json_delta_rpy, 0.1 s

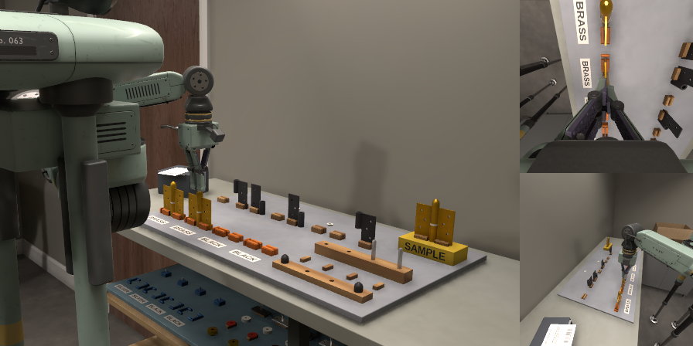R 585 161 122, 2 0 -100, 99 -10 2, 0. Base. Camera -294 -798 425, 74 64 -21, 66 -75 2

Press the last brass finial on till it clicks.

{}
